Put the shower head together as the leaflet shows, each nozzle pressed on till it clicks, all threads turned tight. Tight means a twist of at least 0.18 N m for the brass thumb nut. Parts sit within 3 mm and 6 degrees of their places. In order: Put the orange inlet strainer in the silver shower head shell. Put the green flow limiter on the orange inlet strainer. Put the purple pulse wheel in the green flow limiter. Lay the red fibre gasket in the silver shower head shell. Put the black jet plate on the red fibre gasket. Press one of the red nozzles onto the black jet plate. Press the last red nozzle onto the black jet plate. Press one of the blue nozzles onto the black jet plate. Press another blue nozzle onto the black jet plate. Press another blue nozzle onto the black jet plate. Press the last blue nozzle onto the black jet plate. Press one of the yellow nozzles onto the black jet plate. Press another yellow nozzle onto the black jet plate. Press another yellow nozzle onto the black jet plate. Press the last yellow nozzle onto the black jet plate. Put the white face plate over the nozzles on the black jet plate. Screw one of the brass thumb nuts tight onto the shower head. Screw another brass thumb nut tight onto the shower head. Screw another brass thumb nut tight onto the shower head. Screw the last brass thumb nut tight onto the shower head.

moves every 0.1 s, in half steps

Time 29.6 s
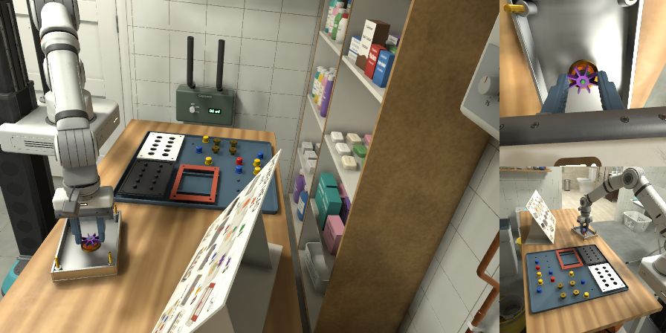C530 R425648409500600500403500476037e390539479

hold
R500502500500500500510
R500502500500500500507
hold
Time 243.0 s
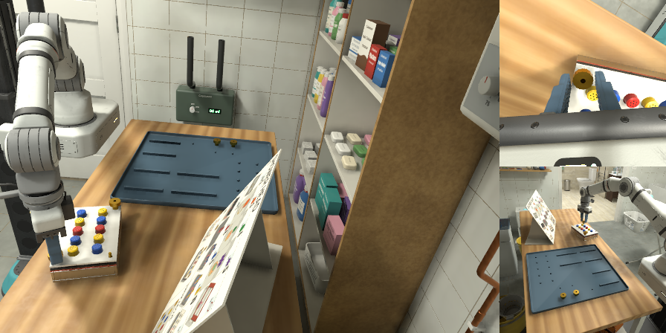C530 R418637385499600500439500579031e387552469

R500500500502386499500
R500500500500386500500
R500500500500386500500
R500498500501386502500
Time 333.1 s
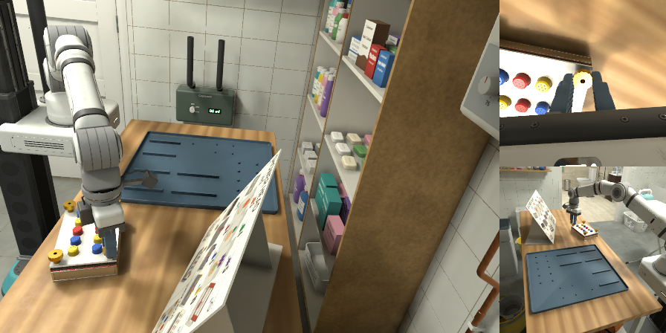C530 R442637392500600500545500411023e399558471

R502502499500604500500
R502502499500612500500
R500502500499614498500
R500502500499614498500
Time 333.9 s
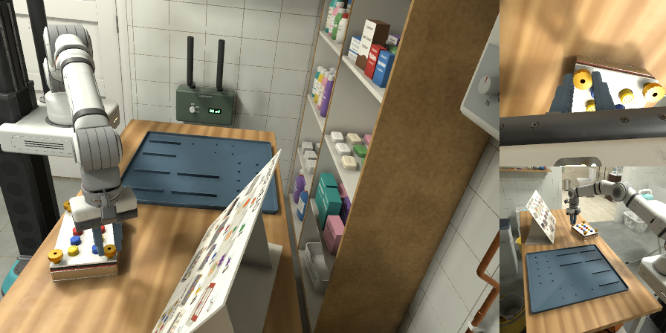C530 R442637391500600499410500457023e399557471

R503502501502614499500
R503502501500614500500
R503502501500612500500
R503502501500612500500
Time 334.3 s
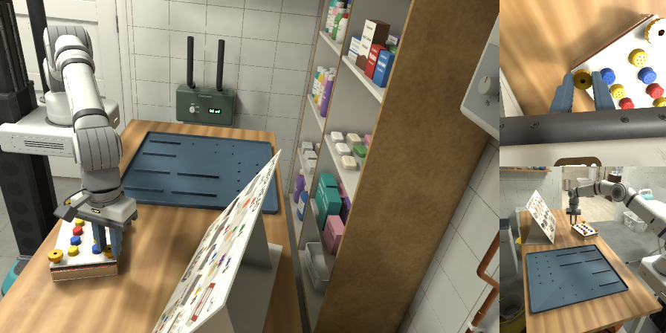C530 R442637391500600500407500537023e399558471

R503502501499612498500
R503502501499612498500
R503502501500590500500
R502500499500548500500
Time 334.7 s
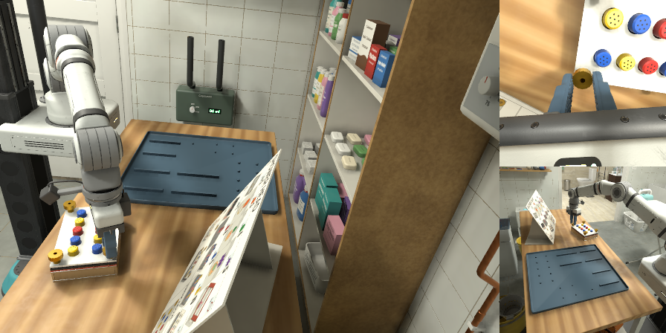C530 R442637392500600500457500590025e399558471

hold
R499500498
hold
R499500498500502500510
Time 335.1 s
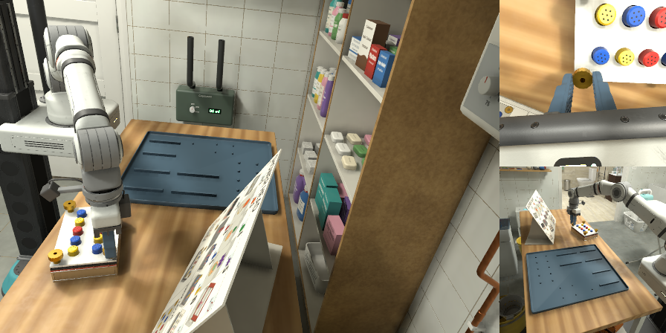C530 R442637392500600500463500593025e399558471

hold
R499500498500500500500
hold
hold
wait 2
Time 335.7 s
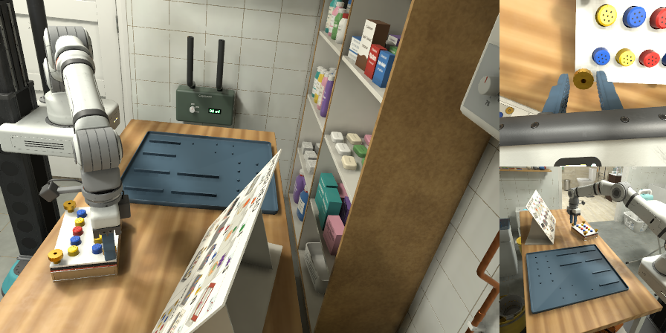C530 R442637391500600500463500593035e399558471

R501466502
R501432502
R497404506
R492398511
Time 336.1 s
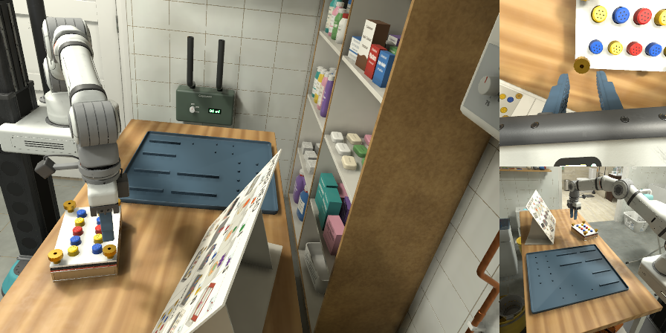C530 R442623392500600500463500593035e398554473

R486398524
R480410539
R475442546
R477478545
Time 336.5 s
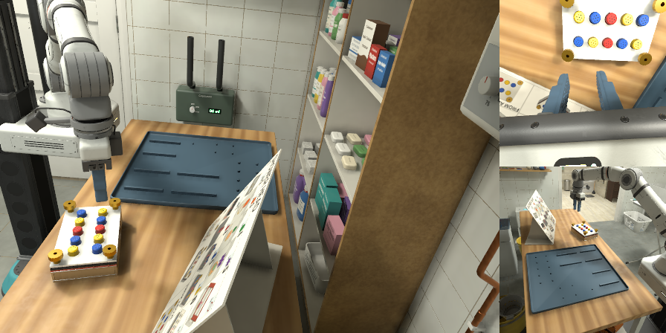C530 R438607400500600500463500593035e394540480

R484498529
hold
hold
hold
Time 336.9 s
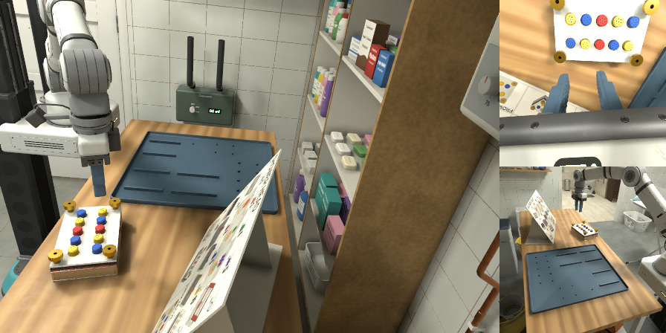C530 R436607403500600500463500593035e392536483

hold
hold
hold
hold
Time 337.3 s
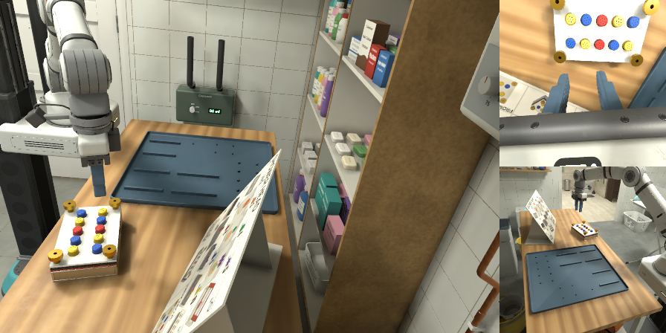C530 R436607403500600500463500593035e392536483

hold
hold
hold
hold
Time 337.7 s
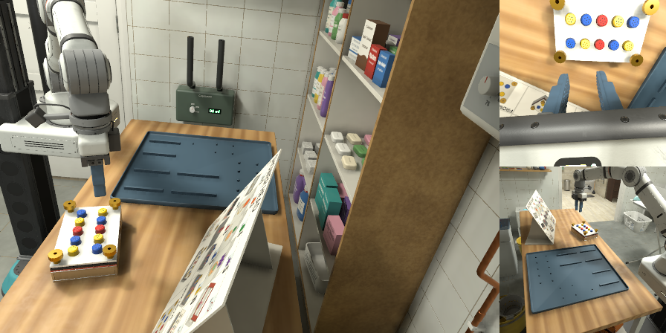C530 R436607403500600500463500593035e392536483

done
